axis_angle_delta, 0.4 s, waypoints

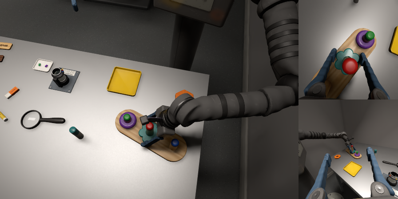R 276 -328 1139, 58 81 -7, 82 -58 5, 124. L 594 32 891, 22 -45 -87, -90 -44 0, 81. Camera 783 142 1643, -39 -19 -90, -41 91 -1

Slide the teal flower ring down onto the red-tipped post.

left position: 0.0 0.0 -0.2; rotation: -0.79 0.28 0.54 0.1; gripper: 10.2
